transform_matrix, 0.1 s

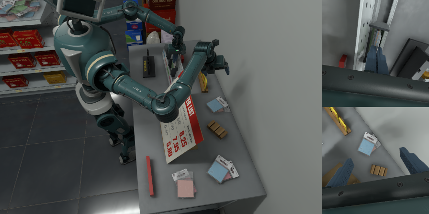R 520 -412 326, 53 -7 -85, 55 -73 41, 98. L 528 -55 133, -7 3 -100, -91 41 7, 0. Base. Camera -68 -825 993, 30 48 -82, 84 -54 0
right matrix: 0.647 0.552 0.525 0.520 0.681 -0.729 -0.073 -0.412 0.342 0.405 -0.848 0.326; gripper: 0.098
left matrix: -0.411 -0.909 -0.069 0.528 -0.912 0.410 0.027 -0.055 0.004 0.074 -0.997 0.133; gripper: 0.000
base: 0.000 0.000 0.000

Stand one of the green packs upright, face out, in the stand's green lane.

right matrix: 0.647 0.552 0.526 0.520 0.681 -0.729 -0.073 -0.412 0.343 0.405 -0.847 0.326
left gripper: 0.013
